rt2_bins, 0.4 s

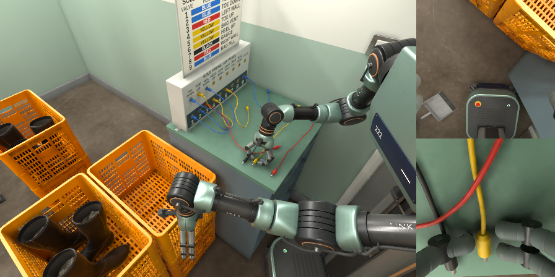R 375 -272 3, 15 25 -96, -83 55 1, 18, tips 0 -18 129, 12 17 130, -12 17 131. L 615 83 86, 0 0 -100, 0 -100 0, 126, tips 0 75 145, 12 -74 147, -12 -74 147. Base. Camera 528 387 823, 6 -69 -72, -100 -7 -2

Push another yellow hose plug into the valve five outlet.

0 128 128 128 128 128 128 238 128 133 128 128 124 128 128 124 128 128 128 128 128 128 128 0 128 128 128 128 128 128 128 128 128 128 128 128
